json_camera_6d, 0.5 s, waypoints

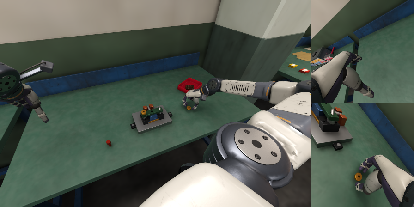R 214 15 796, 0 73 68, -75 -45 48, 38, tips 15 20 124, 24 73 125, 6 73 125, -10 40 66, -22 39 60. L -412 25 459, 0 73 68, 72 47 -51, 96, tips 15 12 123, 21 -106 124, 4 -106 125, -13 -107 122, -28 -104 102. Base. Head -46 43. Camera 585, 0 -73 -68
{"right": {"position": [0.214, 0.015, 0.796], "rotation": [-0.658, 0.513, -0.552, -0.753, -0.448, 0.482], "gripper": 0.038, "thumb": [0.015, 0.020, 0.124], "index": [0.024, 0.073, 0.125], "middle": [0.006, 0.073, 0.125], "ring": [-0.010, 0.040, 0.066], "little": [-0.022, 0.039, 0.060]}, "left": {"position": [-0.412, 0.025, 0.459], "rotation": [0.694, -0.492, 0.526, 0.720, 0.474, -0.507], "gripper": 0.096, "thumb": [0.015, 0.012, 0.123], "index": [0.021, -0.106, 0.124], "middle": [0.004, -0.106, 0.125], "ring": [-0.013, -0.107, 0.122], "little": [-0.028, -0.104, 0.102]}, "base": [0.000, 0.000, 0.000], "head": [-0.803, 0.752]}

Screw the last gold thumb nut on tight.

{"right": {"position": [0.214, 0.026, 0.807], "rotation": [-0.658, 0.513, -0.552, -0.753, -0.447, 0.482], "gripper": 0.023, "thumb": [0.015, 0.028, 0.123], "index": [0.023, 0.068, 0.125], "middle": [0.006, 0.068, 0.125], "ring": [-0.010, 0.040, 0.065], "little": [-0.021, 0.039, 0.059]}, "left": {"position": [-0.412, 0.025, 0.459], "rotation": [0.694, -0.492, 0.526, 0.720, 0.473, -0.507], "gripper": 0.096, "thumb": [0.015, 0.012, 0.123], "index": [0.021, -0.106, 0.124], "middle": [0.004, -0.106, 0.125], "ring": [-0.013, -0.107, 0.122], "little": [-0.028, -0.104, 0.102]}, "base": [0.000, 0.000, 0.000], "head": [-0.803, 0.751]}
